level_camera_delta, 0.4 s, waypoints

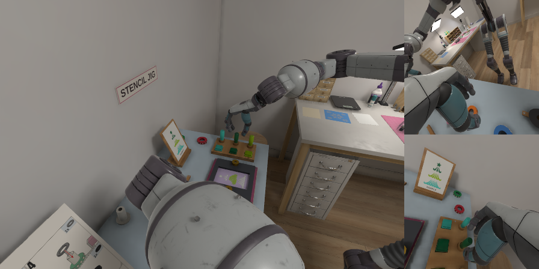R 170 523 794, 2 100 0, -76 1 65, 45, tips 21 25 153, 34 91 154, 9 91 154. L 31 503 288, 0 100 0, -86 0 -51, 51, tips 21 -23 153, 34 -93 155, 9 -94 154. Base. Camera 625, 0 57 82, 100 -1 0

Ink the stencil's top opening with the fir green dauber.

R503529503500500500475t500514500i500486500m500486500 L500500500500500500499t500500500i500500500m500500500 B500500500
